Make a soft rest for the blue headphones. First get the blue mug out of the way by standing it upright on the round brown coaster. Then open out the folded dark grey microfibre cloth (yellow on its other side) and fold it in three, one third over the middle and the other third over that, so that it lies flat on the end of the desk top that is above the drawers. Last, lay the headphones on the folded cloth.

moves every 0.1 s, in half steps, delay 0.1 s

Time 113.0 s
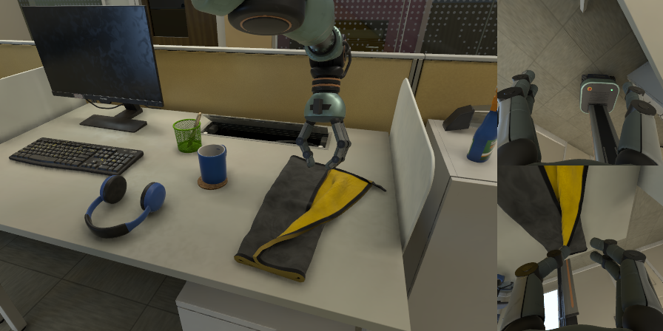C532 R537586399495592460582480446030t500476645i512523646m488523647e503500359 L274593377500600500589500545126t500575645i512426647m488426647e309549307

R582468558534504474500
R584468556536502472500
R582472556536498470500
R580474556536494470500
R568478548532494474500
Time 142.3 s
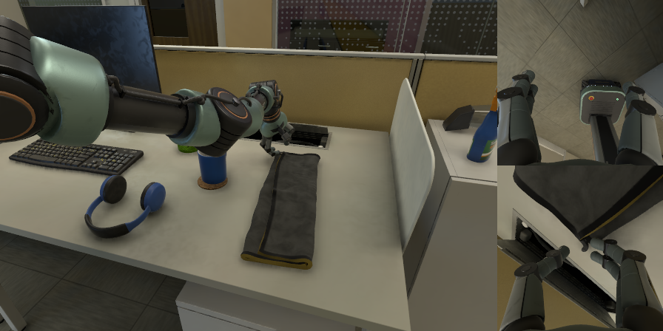C532 R520618476524589540417540461032t500475645i512524646m488524646e482554377 L274632377500600500589500545126t500575645i512426647m488426647e309588307

R498486496t500501500
R498466496498500500500t500501500
R500452496496500502500
R500450498496500502500
R500462498
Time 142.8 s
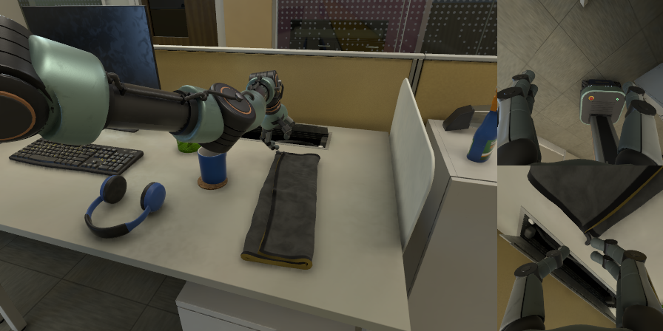C532 R520612476523589538417539460031t500475645i512523646m488523646e484552377 L274632377500600500589500545126t500575645i512426647m488426647e309588307

R498482496
hold
hold
hold
R500494498 L500496498
R500484498e496490504 L500486498e500488502
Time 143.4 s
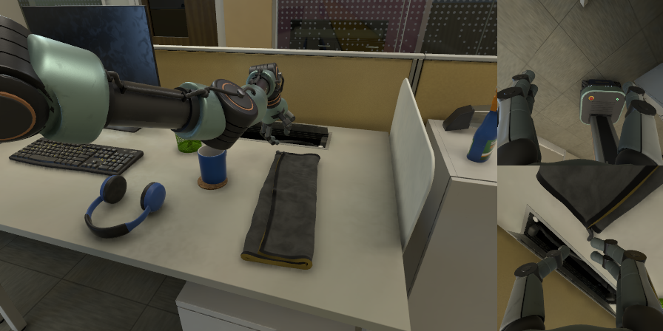C532 R520608476523590537417538460031t500476645i512523646m488523646e485550377 L274632377500600500589500545126t500575645i512426647m488426647e309588307

R498472496e498476502 L498474498e500474502
R498460494e498464502 L498462496e498462502
R500450494e498456502 L500452496e500456502
R500444496e500454502 L500448498e500456504
R498446498e498456502 L500450498e498456504
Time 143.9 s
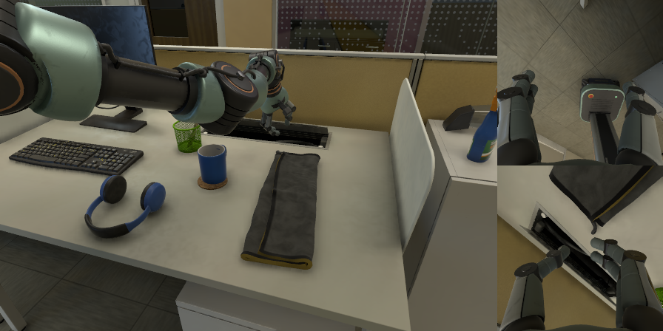C532 R520598476523590537417538460031t500476645i512523646m488523646e485542377 L274622377500600500589500545126t500575645i512426647m488426647e309580307

R498454498e496458504 L500454498e500456502
R498456498e496458504 L500458498e500456502
R498458496e496460502 L500460498e500458502
R498454496e498458502 L498458496e500458502
R498456496e498460502 L498458496e498458502
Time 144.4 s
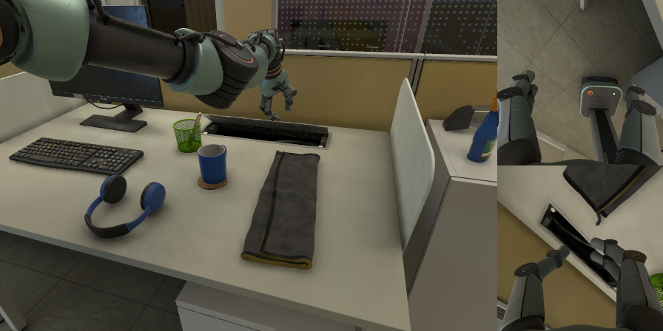C532 R520586476523590537417538460031t500476645i512523646m488523646e485531377 L275610377500600500589500545126t500575645i512426647m488426647e309569307

R498458496e496460504 L500460498e500458502
R498456496e496460504 L500456498e500458502
R500454496e496458504 L500456498e500458502
R500456496e496460504 L498458498e500458502
R498458496e496460504 L500462498e500458502
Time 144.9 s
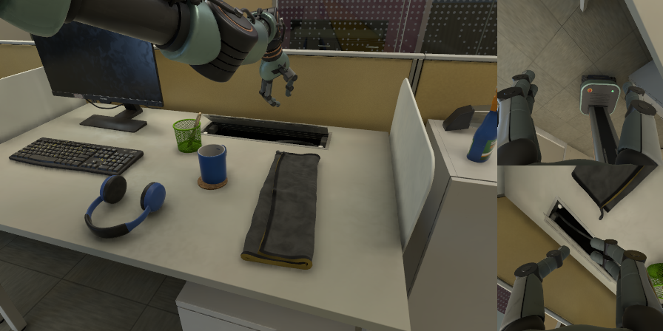C532 R520575476523590537417538460031t500476645i512523646m488523646e485519377 L274599377500600500589500545126t500575645i512426647m488426647e309557307

R498466496e492464504 L500468498e500458500
R498480496e492476504 L500480496e500470500
hold
R500496496 L498498498
hold
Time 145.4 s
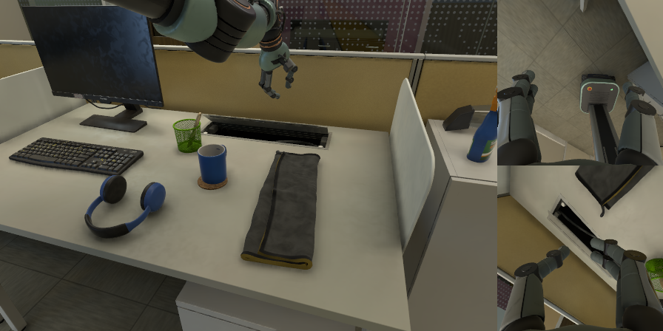C532 R520570476523590537417538460031t500476645i512523646m488523646e485512377 L275593377500600500589500545126t500575645i512426647m488426647e309549306

hold
hold
R478498480488488486500t500495500i500505500m500505500
R456502464476476474500
R436506450470472474500m500504500
R424506440468472476500
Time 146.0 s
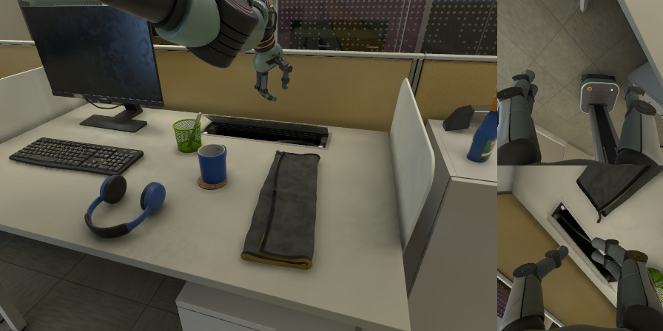C532 R516570472529590532425542449037t500472645i512526646m488526646e486514375 L274593377500600500589500545126t500575645i512426647m488426647e309549307

R418508432470474476500
R414510430472474478500
R414512430476476480500
R418510432480478482500
R418510432484478484500
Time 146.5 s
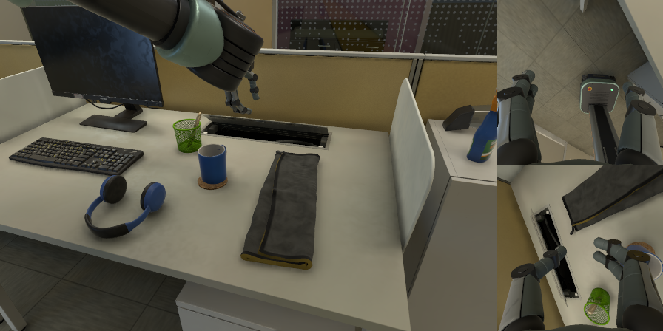C532 R494573455543589517450539422040t500471645i512528646m488528646e487522367 L274593377500600500589500545126t500575645i512426647m488426647e309549307

R418510432488478486500
R416512428492478490500
R418510430496480494500
R416510428498480498500
R420510432500482502500
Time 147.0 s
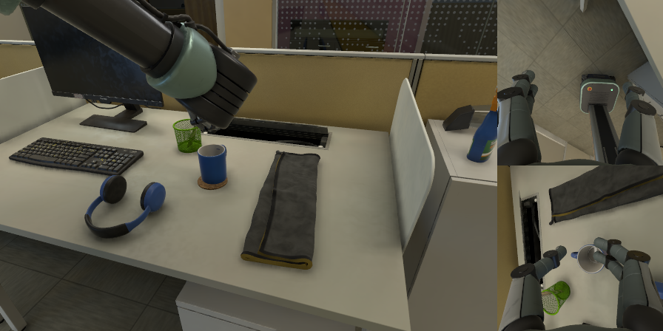C532 R474576438550585518471536411040t500471645i512528646m488528646e484533357 L274593377500600500589500545126t500575645i512426647m488426647e309549307

R420512430502486506500
R420510430502488508500
R418510430502490512500
R420512432500492516500
R422516434498496518500
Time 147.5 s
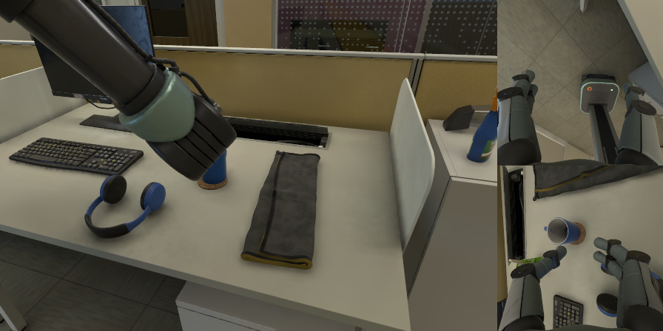C532 R449580418542587527483536408040t500471645i512528646m488528646e475546343 L274593377500600500589500545126t500575645i512426647m488426647e309549307

R424520434496500520500
R422528436494504522500
R426536438490506520500
R426544440488506520500
R430550444486508518500
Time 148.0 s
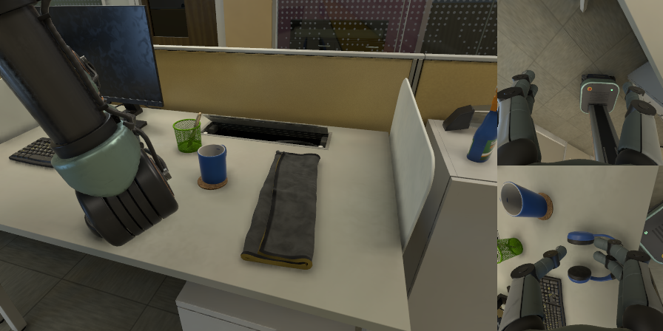C532 R430586402526594523477530407040t500471645i512528646m488528646e456557325 L274593377500600500589500545126t500575645i512426647m488426647e309549307

R432554446484506514500
R436554450486504510500
R450544458492504506500
R462532468494504502500
R480516482
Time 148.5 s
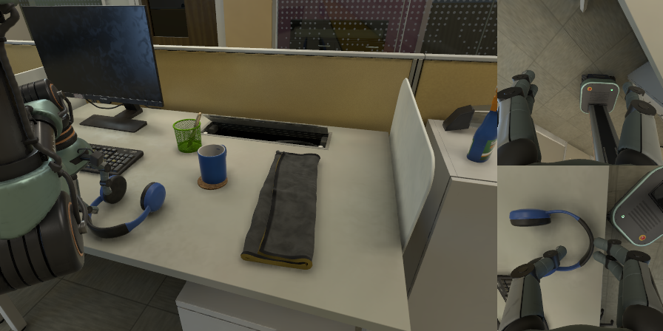C532 R410602386515598509469514406040t500471645i512528646m488528646e434559309 L274593377500600500589500545126t500575645i512426647m488426647e309549307

hold
hold
hold
hold
hold
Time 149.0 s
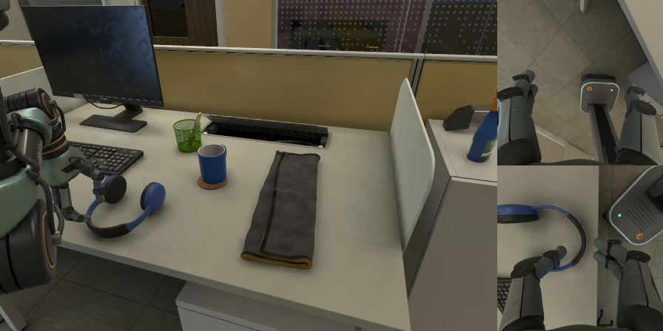C532 R407604384515599508468512406040t500471645i512528646m488528646e430558307 L274593377500600500589500545126t500575645i512426647m488426647e309549307

R502500500
hold
R502500500
hold
hold
R498522498500500498500
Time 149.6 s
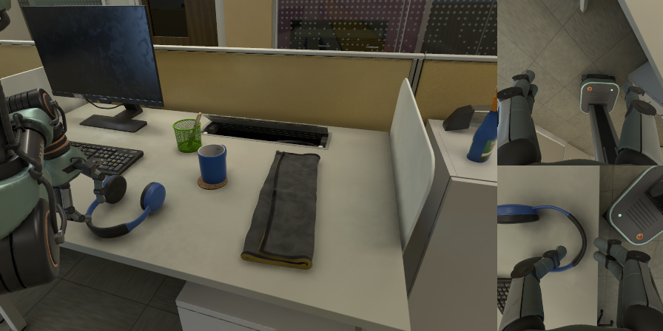C532 R407604384515599508468512406040t500471645i512528646m488528646e430558308 L274593377500600500589500545126t500575645i512426647m488426647e309549307

R496548498500500496500
R496560496500500494500
R498562498500500494500
R500556498500500494500
R502546498500500496500
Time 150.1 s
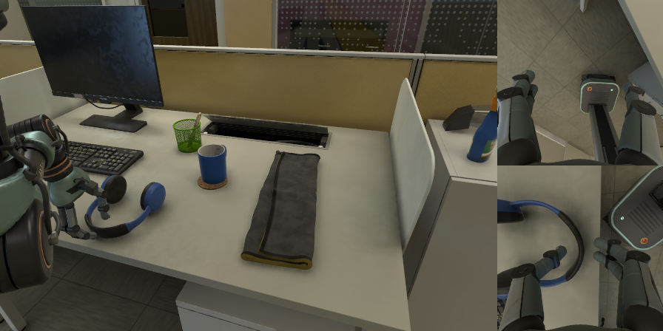C532 R406618384519598507468513406040t500471645i512528646m488528646e429558307 L274593377500600500589500545126t500575645i512426647m488426647e309549307

R502526498
hold
hold
Rt500504500i500496500m500497501
Rt500505500m500496501
Rt500505500i500495500
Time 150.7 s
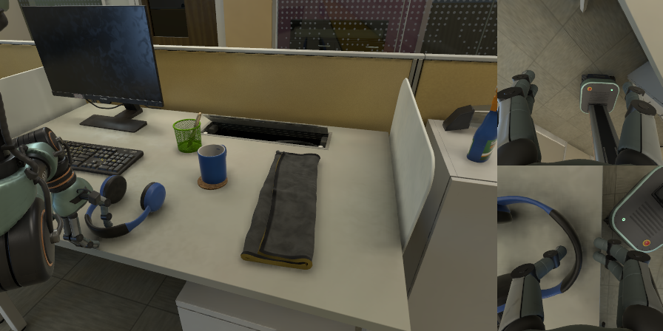C532 R406623384520598507468514406039t500471645i512528646m488527646e429558308 L274593376500600500589500545126t500575645i512426647m488426647e309549307

Rt500505500i500496500m500495500
Rt500505500i500496500m500495500
R502500498t500505500i500496500m500495500
Rt500505500i500496500m500495500
Rt500505500i500496500m500496500
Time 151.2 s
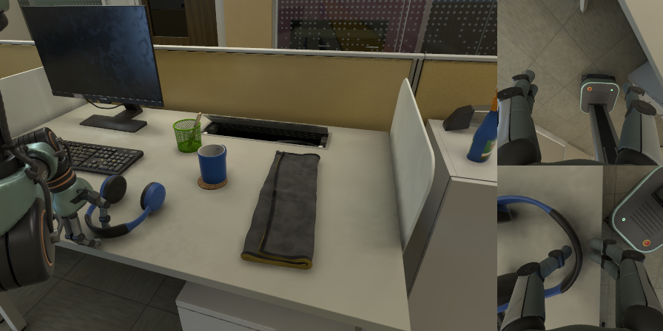C532 R406623384520598507468514406025t500479645i512521646m488521646e429558308 L274593377500600500589500545126t500575645i512426647m488426647e309549307

Rt500505500i500496500m500496500
Rt500505500i500496500m500496500
Rt500499500i500496500m500496500
Rt500499500i500496500m500496500
Rt500498500i500496500m500496500
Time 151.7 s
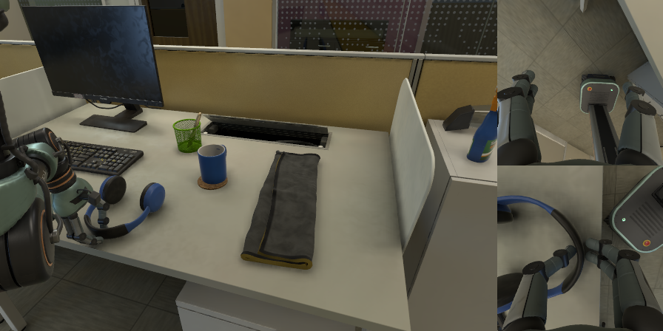C532 R407623384521598507468514406013t500485645i512516646m488515646e429558308 L274593377500600500589500545126t500575645i512426647m488426647e309549307

Ri500496500m500496500
Ri500496500m500498500
Ri500496500m500501500
Ri500495500
Ri500495500
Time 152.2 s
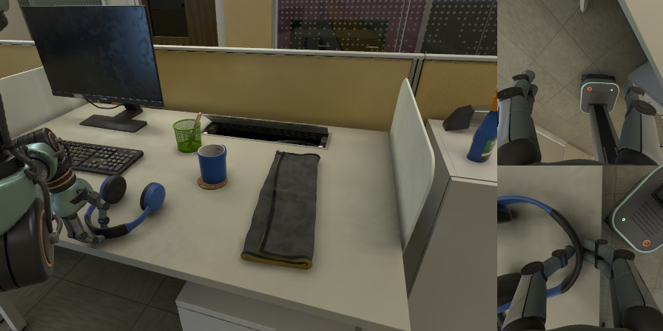C532 R407623384521598507468514406011t500483646i512511646m488512647e429558308 L274593377500600500589500545126t500575645i512426647m488426647e309549307

Rt500505498i500497498m500496498
Rt500516493i500490495m500487495
Rt500525488i500483491m500481492
Rt500526487i500481490m500481492
Ri500480490m500482491
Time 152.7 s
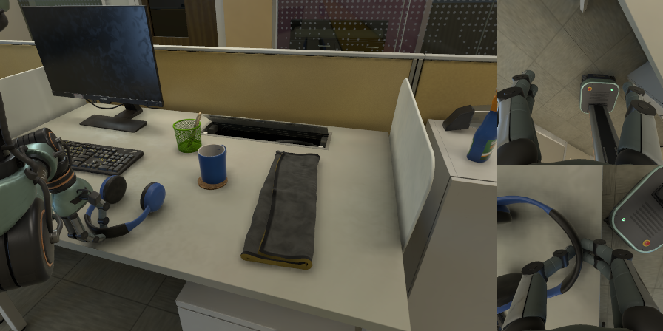C532 R407623384521598507468514406006t500485645i512508646m488510645e429558308 L274593377500600500589500545126t500575645i512426647m488426647e309549307

Rt500524487m500481491
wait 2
R502474500500502500500
R502446500498508500500
R508424498500516504500
R520410494502522506500
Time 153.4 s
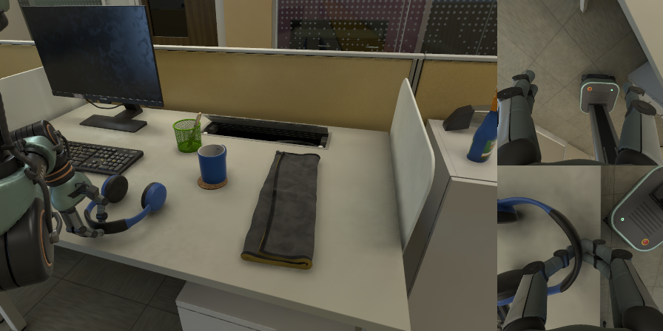C532 R407618384520598506466513407005t500486645i512508646m488509645e428558308 L274593377500600500589500545126t500575645i512426647m488426647e309549307

R548418486504528504500i500483492m500483493
R574434482504530504500
R588450482506530502500
R590460484508528500500t500528485i500485493m500486494
R584470488502526496500
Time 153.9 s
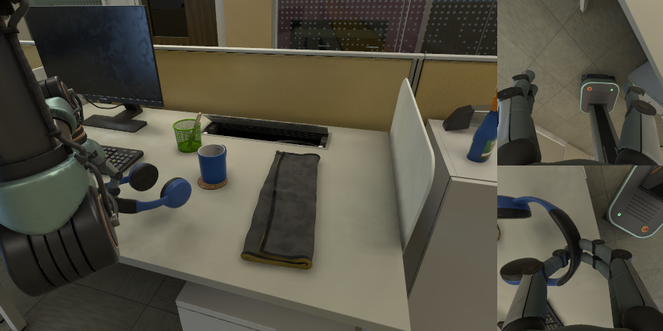C532 R421598381517598504443513419006t500484646i512506645m488507645e450557311 L274593377500600500589500545126t500575645i512426647m488426647e309549307

R580478494498524492500
R580484500494526488500
R586490504490532486500
R592494508488538486500
R596494514486544484500
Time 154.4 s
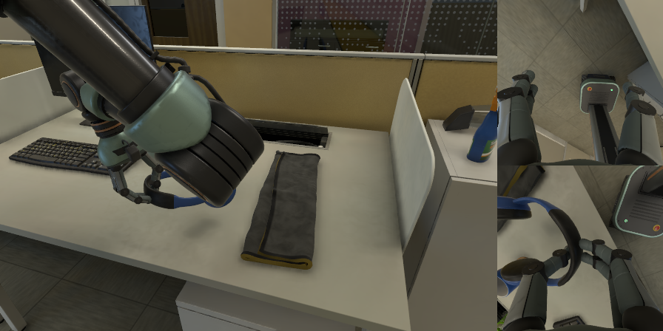C532 R442593379523597497427515433006t500484646i512506645m488507645e489538329 L274593377500600500589500545126t500575645i512426647m488426647e309549307

R602496520486552484500
R602498532490556486500
R594500542494556488500t500528484i500486494
R588504552502554494500
R582508562508550498500
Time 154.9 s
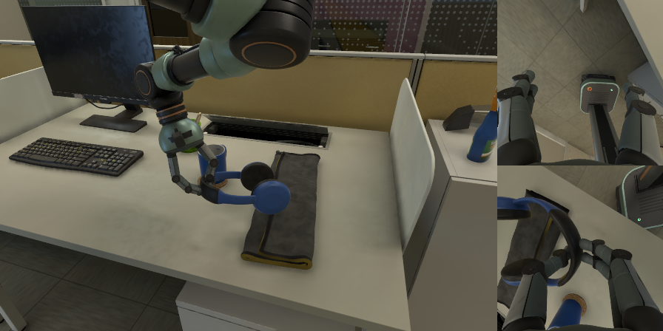C532 R471594387527592471405520475006t500484646i512506645m488507645e504507351 L274593377500600500589500545126t500575645i512426647m488426647e309549307

R574510570514542502500
R564512570518534506500
R566512574520528504500
R560516570520520502500t500529483
R544530556518512502500
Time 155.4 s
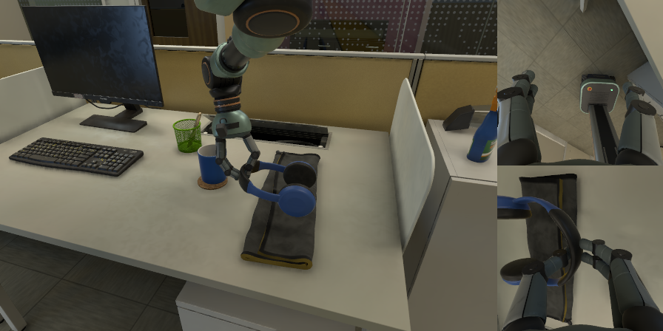C532 R491598407512596475403516515006t500484646i512506645m488507645e504502355 L274593377500600500589500545126t500575645i512426647m488426647e309549307

R532542542512508500500
R516544526
R504540516500500498500
R496522504498498498500
R496504498
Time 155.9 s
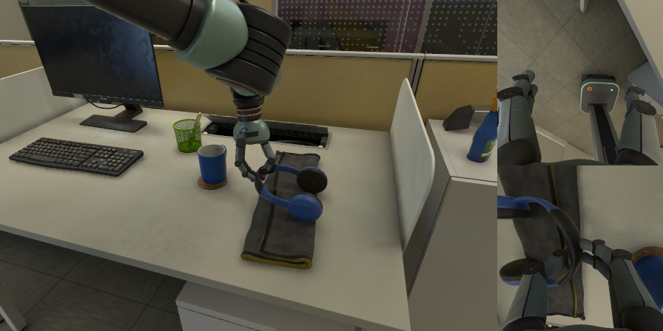C532 R499609418508598482404512524006t500484646i512506645m488507645e495521355 L275593377500600500589500545126t500575645i512426647m488426647e309549307

hold
hold
hold
hold
R496496496500500498500
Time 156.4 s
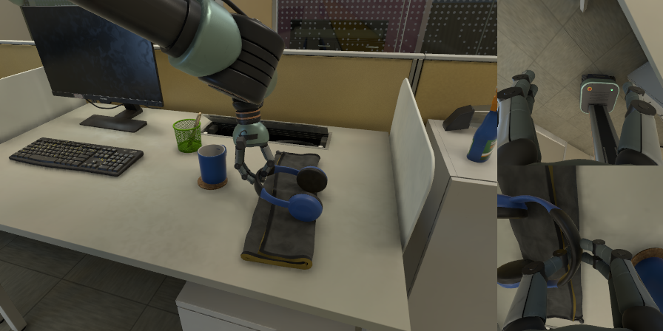C532 R499610419509598481404513523006t500484646i512507645m488507645e494522355 L274593377500600500589500545126t500575645i512426647m488426647e309549307

hold
Ri500487494
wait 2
R492508500500494498500
R486520500500490498500
R484526500500490498500
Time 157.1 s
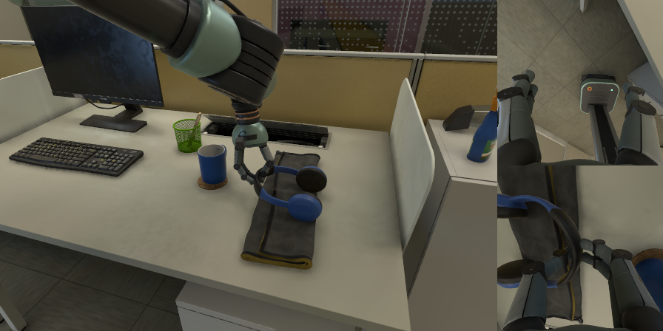C532 R498610418509598482403513523006t500485646i512507645m488507645e493523355 L274593377500600500589500545126t500575645i512426647m488426647e309549307

R490524500500494498500
R496522500
R498518498500498500500i500484494m500484493
R498510498
hold
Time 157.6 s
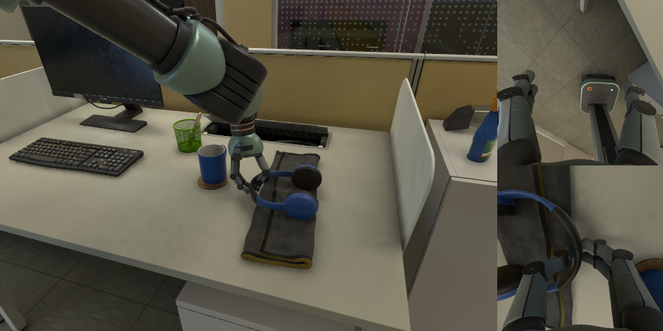C532 R496618419511598482402514517005t500486644i512509646m488508645e488530356 L274593377500600500589500545126t500575645i512426647m488426647e309549307

Ri500482492m500483491
hold
R500492498
R500476498
R500462496500498500500
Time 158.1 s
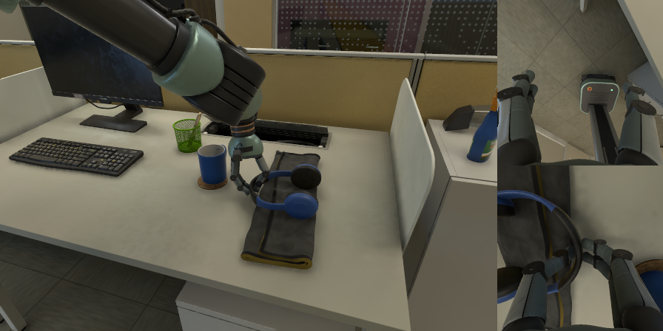C532 R496618419510598482402514516005t500487644i512509646m488509645e487530356 L274593377500600500589500545126t500575645i512426647m488426647e309549307

R508468492498496500500
R514482490498494498500
R510502492500496498500
R504518496502498498500
R500526498
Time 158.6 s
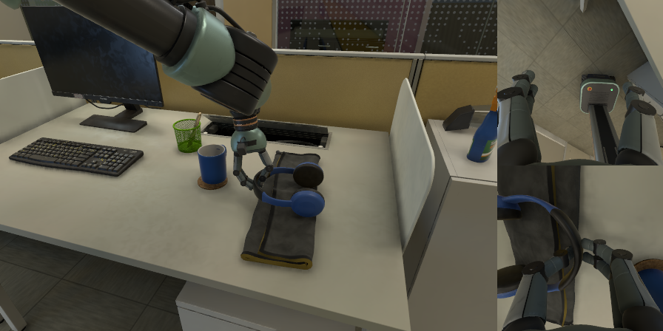C532 R498615418511598482402513513005t500486644i512508646m488509645e492526355 L274593377500600500589500545126t500575645i512426647m488426647e309549307

R498524498502500498500
R498514498
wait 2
Rt500519490i500487494m500486494
Rt500507497i500495498m500495498
Rt500499500i500501500m500501500
Rt500498500i500502500m500502500
R500498496t500497500i500503500m500503500
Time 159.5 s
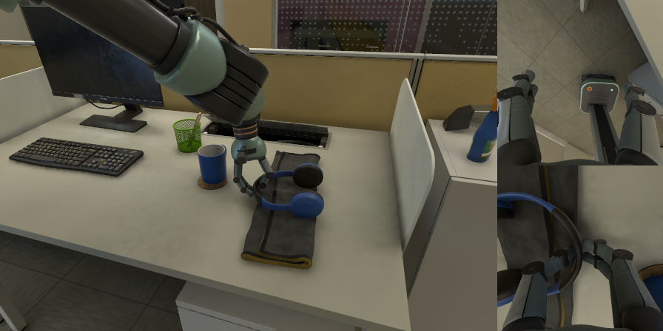C532 R498619418512598483402514513007t500485645i512510647m488510646e488529355 L274593377500600500589500545126t500575645i512426647m488426647e309549307

Rt500497500i500504500m500504500
Rt500487501i500516500m500514501
Rt500485501i500518500m500517501
Rt500488501
Rt500494500m500509500
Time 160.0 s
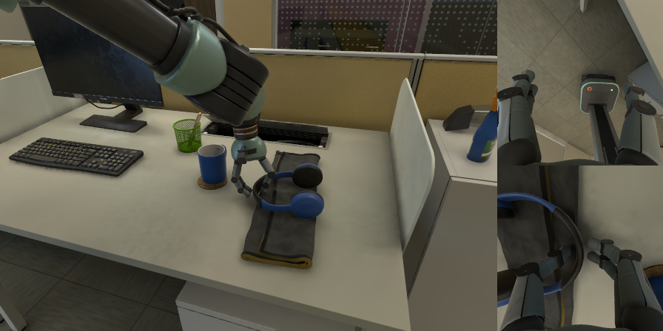C532 R498620418512598483402514513024t500477645i512519647m488518646e488529355 L274593377500600500589500545126t500575645i512426647m488426647e309549307

hold
hold
R498492498500500502500
R498472498
R500448498498500500500
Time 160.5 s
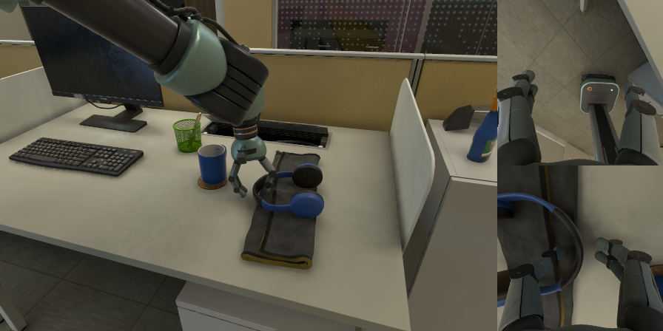C532 R498619418512598483402514513045t500469645i512530647m488530647e489529355 L274593377500600500589500545126t500575645i512426647m488426647e309549307

R498428494494500500500
R490416488488500500500t500496500i500504500m500504500
R472420474480498502500t500492500i500508500m500507500
R454428458476496506500m500507500
R440436444472494508500i500505500
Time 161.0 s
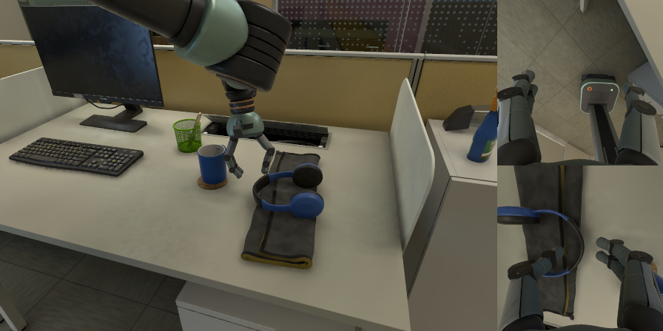C532 R496603417511597477402514512048t500467645i512532647m488532647e497517356 L274593377500600500589500545126t500575645i512426647m488426647e309549307

R436440438470492510500
R436442438470488512500
R436446440472488512500
R446456450478490510500
R462468464484492508500
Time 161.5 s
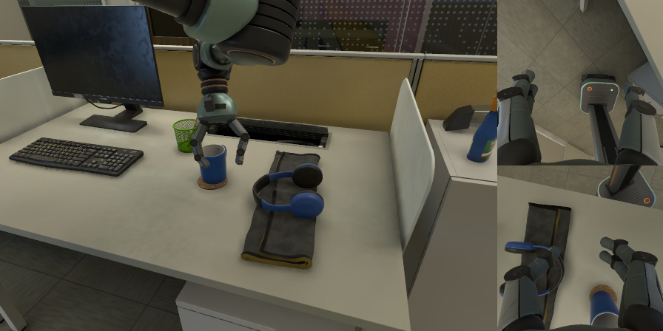C532 R478585400507587451400507499060t500461645i512538647m488538647e500510357 L274593377500600500589500545126t500575645i512426647m488426647e309549307

R480480478
hold
hold
hold
hold
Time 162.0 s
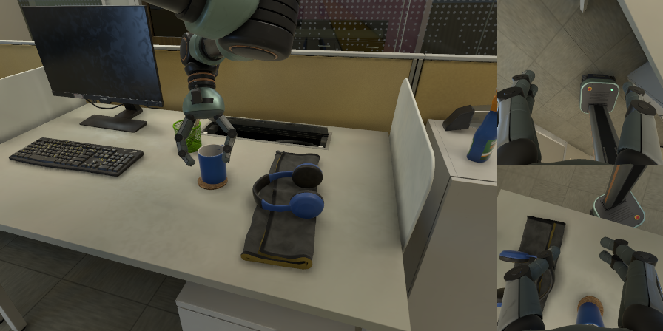C532 R473581395506584445400503495060t500461645i512538647m488538647e501509357 L274593377500600500589500545126t500575645i512426647m488426647e309549307

hold
hold
hold
hold
hold
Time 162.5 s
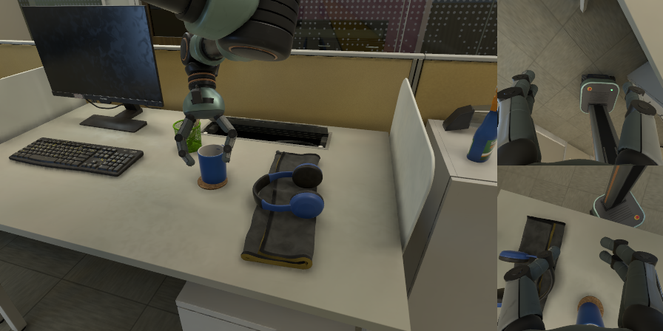C532 R473581395506583445400503495060t500461645i512538647m488538647e501509357 L274593377500600500589500545126t500575645i512426647m488426647e309549307

hold
hold
